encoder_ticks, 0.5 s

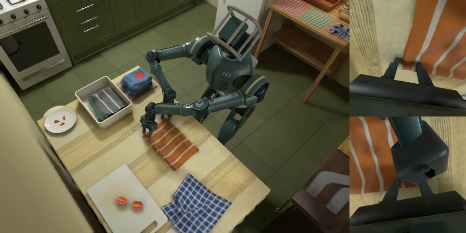R joints 67 44 -93 118 52 -74 75, 409 -128 779, 27 8 -96, 10 -99 -6, 46. L joints 78 -23 -108 31 77 -68 -114, 566 -117 778, 31 9 -95, -8 99 6, 46. Torso joints 348. Base. Camera 972 652 2180, -37 -45 -82, -78 63 1
2810,2546,991,3396,2635,1207,2898,46,2933,1785,815,2400,2919,1273,746,46,348,0,0,2048

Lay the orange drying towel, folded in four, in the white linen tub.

2806,2544,989,3392,2630,1211,2899,46,2916,1786,854,2394,2874,1265,740,46,348,0,0,2048
